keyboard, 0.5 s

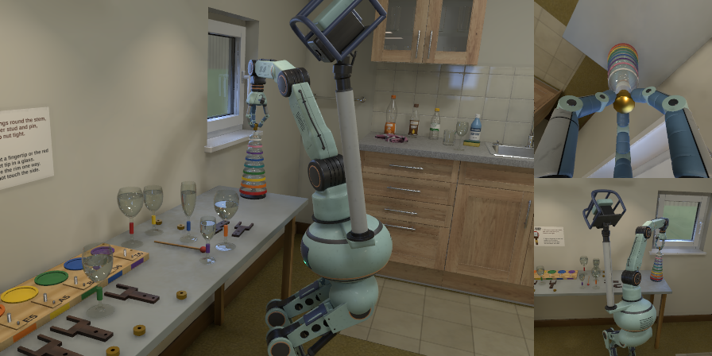R -40 270 2068, 0 100 -1, -98 0 21, 24, tips 0 -19 145, 19 10 146, -17 10 146. Base. Camera 611, 1 24 97, 100 -4 0

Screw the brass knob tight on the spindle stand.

> e55 x15 thumb 0 3 -1 index -1 0 0 middle 2 -1 0
